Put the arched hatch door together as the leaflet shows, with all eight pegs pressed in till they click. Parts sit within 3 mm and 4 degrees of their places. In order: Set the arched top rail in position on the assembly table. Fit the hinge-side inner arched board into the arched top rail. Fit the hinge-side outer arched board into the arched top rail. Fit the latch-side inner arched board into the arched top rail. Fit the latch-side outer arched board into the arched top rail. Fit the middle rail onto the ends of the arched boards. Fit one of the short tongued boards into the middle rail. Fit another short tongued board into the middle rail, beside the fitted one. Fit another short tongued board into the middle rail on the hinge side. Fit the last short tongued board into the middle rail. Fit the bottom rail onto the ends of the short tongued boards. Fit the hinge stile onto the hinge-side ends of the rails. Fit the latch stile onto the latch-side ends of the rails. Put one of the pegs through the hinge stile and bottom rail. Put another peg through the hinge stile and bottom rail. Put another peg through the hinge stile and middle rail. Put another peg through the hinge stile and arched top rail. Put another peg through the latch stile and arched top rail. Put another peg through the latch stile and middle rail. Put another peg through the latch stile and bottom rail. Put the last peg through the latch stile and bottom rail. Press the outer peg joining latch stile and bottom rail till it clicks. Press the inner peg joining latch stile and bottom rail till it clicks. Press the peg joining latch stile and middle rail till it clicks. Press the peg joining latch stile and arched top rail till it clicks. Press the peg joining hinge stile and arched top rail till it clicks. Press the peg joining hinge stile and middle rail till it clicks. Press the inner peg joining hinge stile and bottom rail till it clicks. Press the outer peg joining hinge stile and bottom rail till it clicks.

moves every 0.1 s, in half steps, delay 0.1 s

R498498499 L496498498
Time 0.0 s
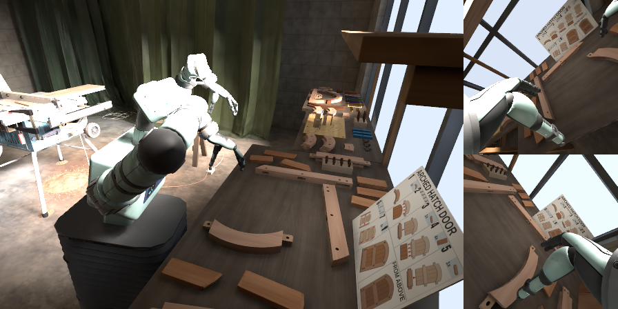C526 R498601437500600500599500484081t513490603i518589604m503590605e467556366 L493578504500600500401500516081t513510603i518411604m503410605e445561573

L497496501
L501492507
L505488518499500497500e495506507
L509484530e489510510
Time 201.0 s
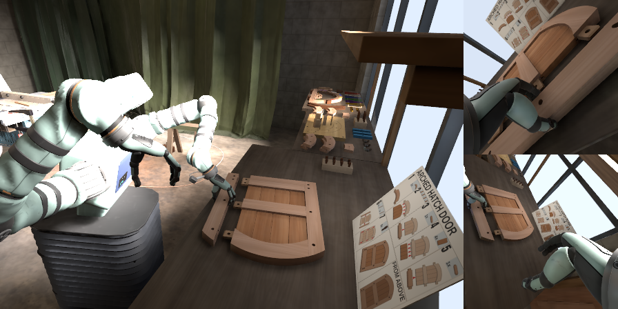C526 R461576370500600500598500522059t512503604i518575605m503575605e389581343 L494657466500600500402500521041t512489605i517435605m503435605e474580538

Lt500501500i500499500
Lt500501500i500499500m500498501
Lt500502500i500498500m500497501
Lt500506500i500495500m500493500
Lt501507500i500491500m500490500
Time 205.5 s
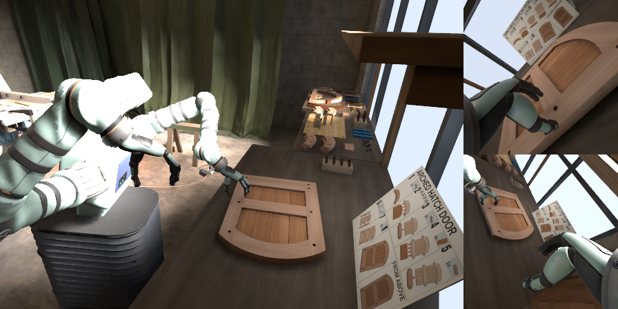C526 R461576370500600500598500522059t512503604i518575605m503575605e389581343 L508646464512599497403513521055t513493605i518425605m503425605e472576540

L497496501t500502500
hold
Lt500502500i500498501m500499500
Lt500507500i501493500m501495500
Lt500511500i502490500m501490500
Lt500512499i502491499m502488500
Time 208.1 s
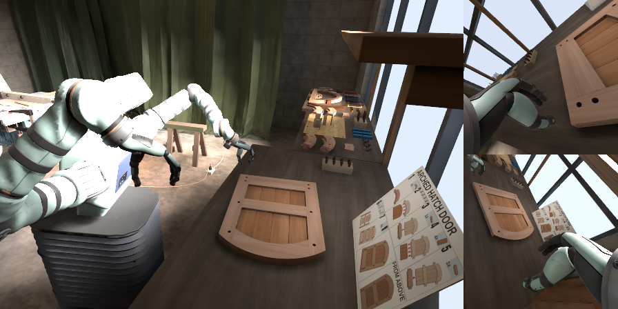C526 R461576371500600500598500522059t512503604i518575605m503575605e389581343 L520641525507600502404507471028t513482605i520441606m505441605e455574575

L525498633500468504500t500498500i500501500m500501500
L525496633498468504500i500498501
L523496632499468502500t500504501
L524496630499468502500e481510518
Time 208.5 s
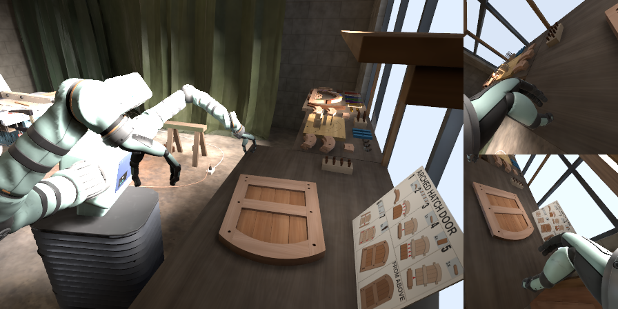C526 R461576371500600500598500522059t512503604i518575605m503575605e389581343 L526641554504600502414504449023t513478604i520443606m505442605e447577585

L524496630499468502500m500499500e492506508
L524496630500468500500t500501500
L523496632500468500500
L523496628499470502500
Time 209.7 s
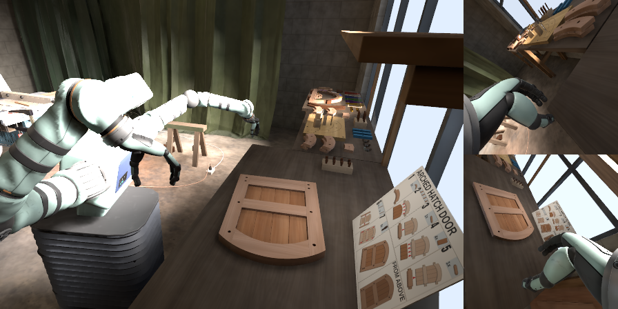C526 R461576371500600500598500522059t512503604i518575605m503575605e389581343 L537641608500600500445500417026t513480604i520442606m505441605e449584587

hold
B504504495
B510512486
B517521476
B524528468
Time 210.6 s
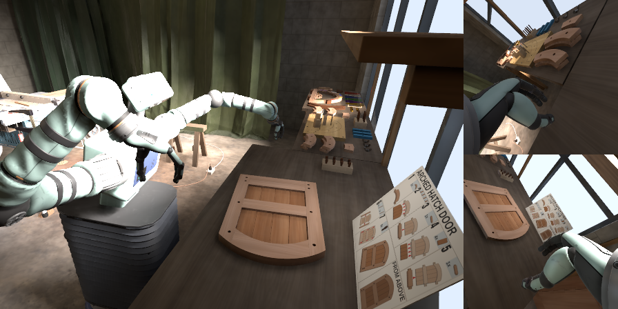C526 R463576375500600500600500506059t512503604i518575605m503575605e388581356 L575641597500600500433500426026t513480604i520442606m505441605e480585589

B544549443
B544549443
B542547444
B540544448
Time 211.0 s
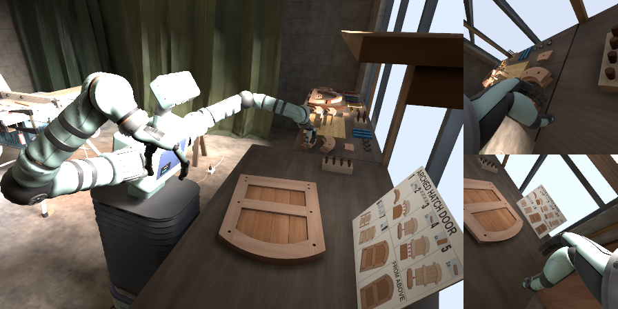C526 R466576379500600500599500489059t512503604i518575605m503575605e388581374 L615641579500600500421500439026t513480604i520442606m505441605e520584587

B536540453
B530535459
B524528467
B518521476
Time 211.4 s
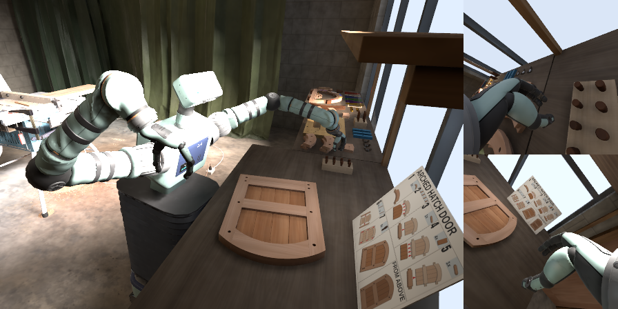C526 R469576382500600500597500475059t512503604i518575605m503575605e391581388 L643641559500600500413500451026t513480604i520442606m505441605e552584581

B511513485
hold
hold
L492492499
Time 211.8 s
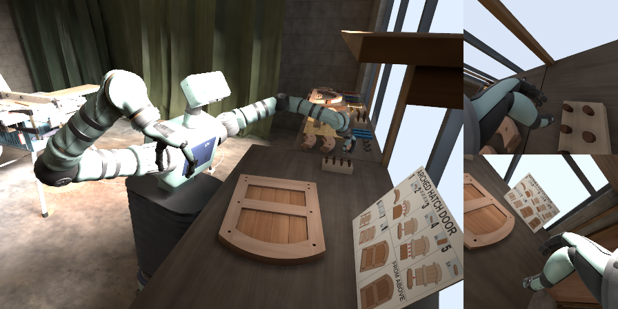C526 R469576383500600500596500471059t512503604i518575605m503575605e392581393 L651641553500600500411500454026t513480604i520442606m505441605e563584577

hold
hold
hold
hold
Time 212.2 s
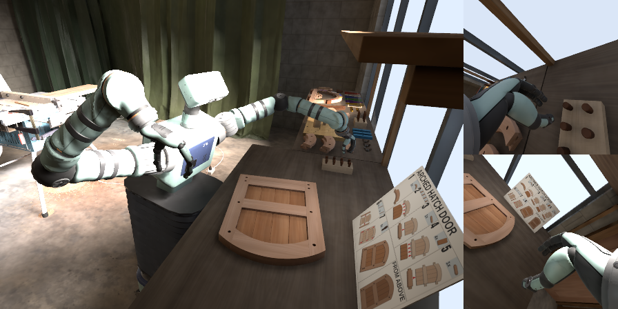C526 R469576382500600500596500471059t512503604i518575605m503575605e392581393 L650641553500600500411500454026t513480604i520442606m505441605e563584577

hold
hold
hold
L502498481500502500500
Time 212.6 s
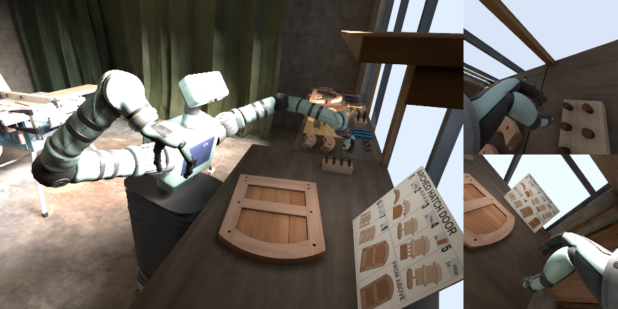C526 R469576382500600500596500471059t512503604i518575605m503575605e392581393 L650641553500600500411500454026t513480604i520442606m505441605e563584577

L505500463500504500500
L505500469500504500500
L501496483
L499494493
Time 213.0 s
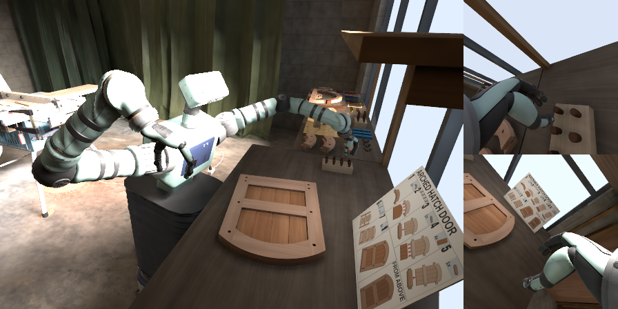C526 R469576382500600500596500471059t512503604i518575605m503575605e392581393 L651641547500600500410500456026t513480604i520442606m505441605e564585573

L498496499
hold
hold
hold
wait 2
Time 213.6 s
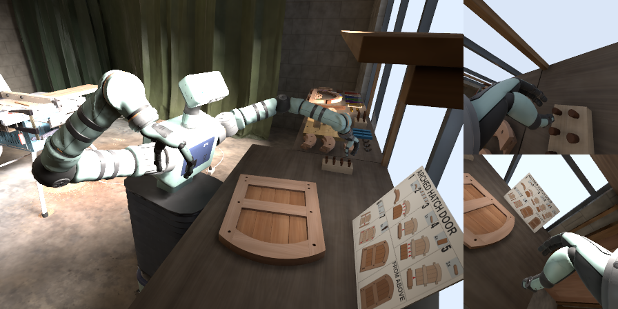C526 R469576382500600500596500471059t512503604i518575605m503575605e392581393 L651641546500600500410500456026t513480604i520442606m505441605e565585573

L496496500
hold
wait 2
L498510499
L499524497500502500500
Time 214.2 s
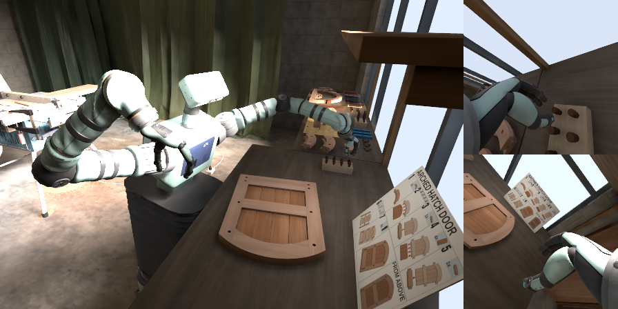C526 R469576382500600500596500471059t512503604i518575605m503575605e392581393 L651641546500600500410500456026t513480604i520442606m505441605e564585573

L501534498
L500536500
L497522501
L496506500t500498500i500504499m500502500
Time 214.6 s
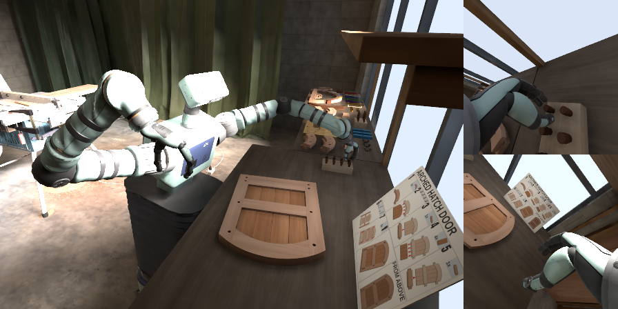C526 R469576382500600500596500471059t512503604i518575605m503575605e392581393 L651648546500600500410500457026t513480604i520442606m505441605e566588572

Lt500496500i500506499m500505500
Lt500496500i500506500
Lt500496500m500505500
Lt500497500i500504500m500505500
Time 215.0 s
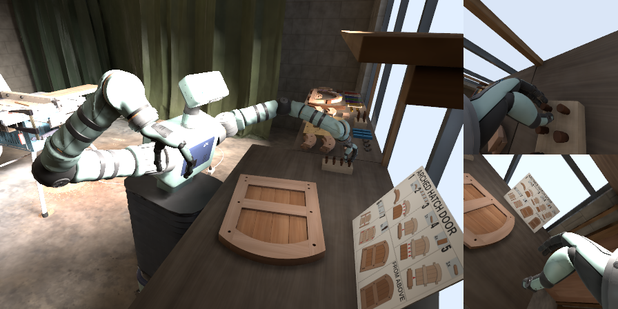C526 R469576382500600500596500471059t512503604i518575605m503575605e392581393 L651650546500600500410500457017t513476604i520448605m505446605e566588572

Lt500497500i500505500m500505500
Lt500497500i500505500m500505500
Lt500496500i500505500m500505500
Lt500498500i500501499m500505500
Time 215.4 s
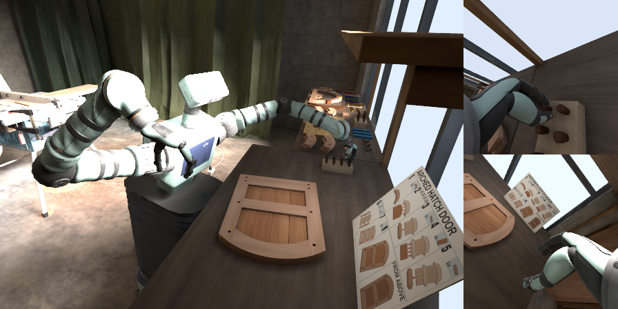C526 R469576382500600500596500471059t512503604i518575605m503575605e392581393 L651650546500600500410500457010t513474604i520452606m505451605e566588572

Li500503499m500501499
Lt500494498i499504498m500502498
Lt500492497i499505498
Lm500503499
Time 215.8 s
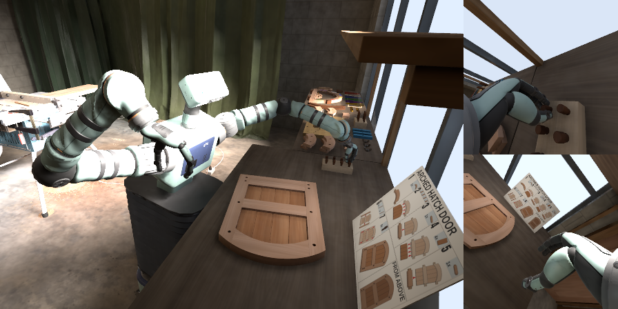C526 R469576382500600500596500471059t512503604i518575605m503575605e392581393 L651650546500600500410500457007t513473605i520453605m505453605e566588572

Lt501493498i499505499
Lm499504499
hold
hold
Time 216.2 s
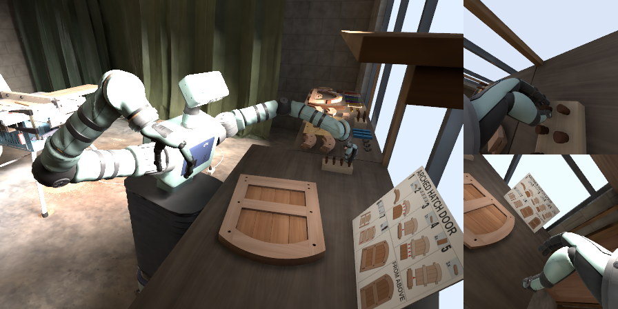C526 R469576382500600500596500471059t512503604i518575605m503575605e392581393 L651650546500600500410500457006t513472604i520453606m505453605e566588572

hold
L497486501
L497474501
L497458501
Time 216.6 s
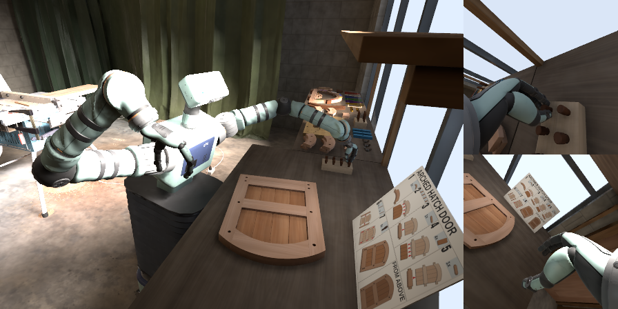C526 R469576382500600500596500471059t512503604i518575605m503575605e392581393 L651649546500600500410500457006t513472604i520453606m505454605e565588572

L496448500
L487450494500504500500
L471458481500512500500
L443472456500526500500e480478531
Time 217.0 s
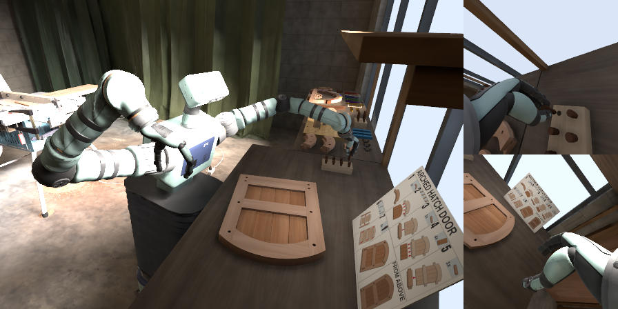C526 R469576382500600500596500471059t512503604i518575605m503575605e392581393 L650639545500600500409500458006t513472604i520454606m505454605e564585574

L415486435500540500500e477478538
L400492424499546502500t501491498i498506498m500503498
L394496419499548502500m500504498
L394498417499550502500t502490497i498507497
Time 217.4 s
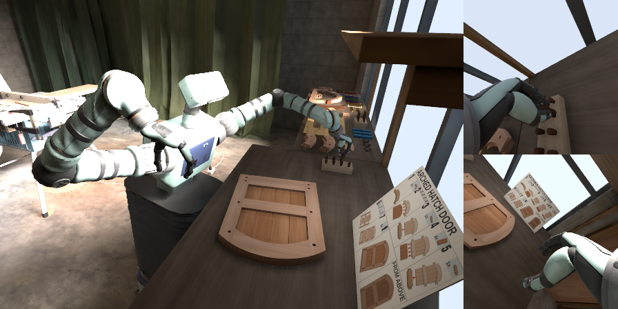C526 R469576382500600500596500471059t512503604i518575605m503575605e392581393 L634636532501600500401501483006t513472604i520454606m505454605e559580583

L394498417499550502500i499507497
L393498416499550502500
L393498416498550504500t501490497e502492490
L394506417498550504500e506488481
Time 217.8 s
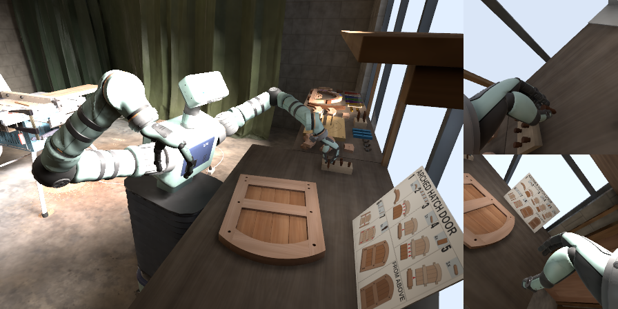C526 R469576382500600500596500471059t512503604i518575605m503575605e393581393 L611636514501600500402501520005t513472604i520454605m505454605e556580587

L399516421499548502500
L420520439499536502500
L447520462499524502500
L471512481499514502500
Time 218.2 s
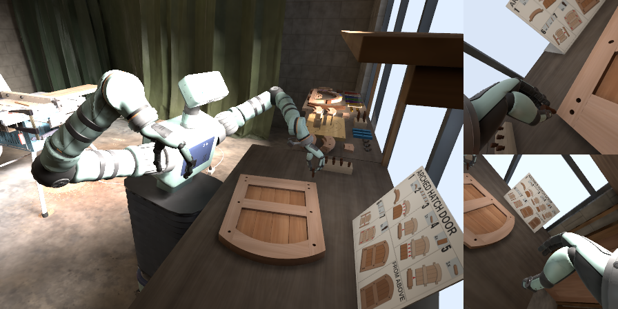C526 R469576382500600500596500471059t512503604i518575605m503575605e392581393 L590639498501600500414501551005t513472604i520454605m505454605e558578582

L489504495
hold
hold
hold
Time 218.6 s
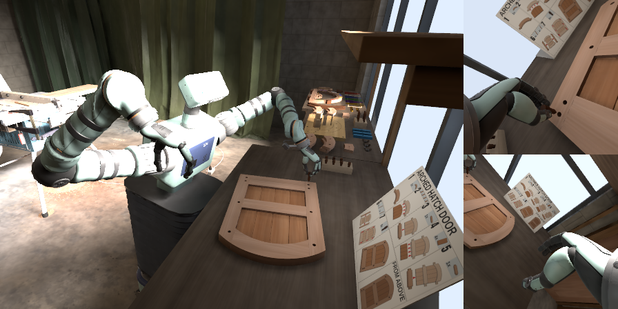C526 R469576382500600500596500471059t512503604i518575605m503575605e392581393 L587641495500600500417500556005t513472604i520454605m505454605e559578581

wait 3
L500502500502500501500
L502510501504500502500
L502512501504500502500
L502512501504500502500
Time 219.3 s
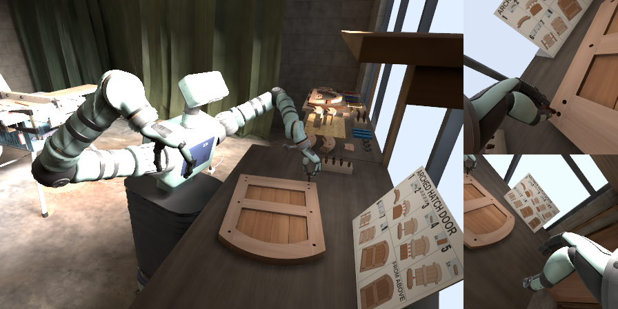C526 R469576382500600500596500471059t512503604i518575605m503575605e392581393 L587642495499600501417499556005t513472604i520454605m505454605e559579580

L499514502
L499516502
L499520502
L499524502
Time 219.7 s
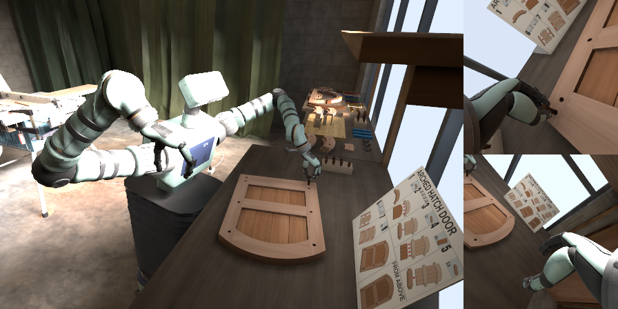C526 R469576382500600500596500471059t512503604i518575605m503575605e392581393 L587646495498600503417497556005t513472604i520454605m505454605e560579579

L497520501
L497512501t501492498i498505498m500503498
Lt500497499i499502499m500501499
Lt500501500i500499500m500499500
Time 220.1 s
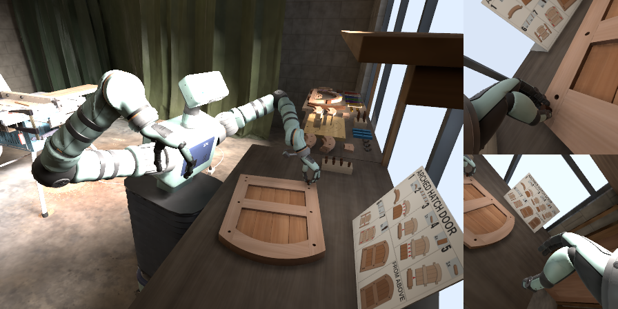C526 R469576382500600500596500471059t512503604i518575605m503575605e392581393 L587650495499600503417497556005t513472604i520454605m505454605e561581578

Lt500501500m500499500
Lt500502500i500498500m500498500
Lt500502500i500498500m500497500
Lt500506500i500493500m500492500
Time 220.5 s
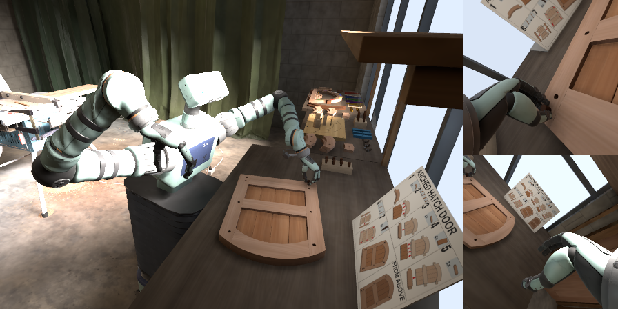C526 R469576382500600500596500471059t512503604i518575605m503575605e392581393 L587651495498600503417497556010t513474604i520452606m505452605e561581578

Li500492500m500492500
Lt500503500
hold
Lt500499500
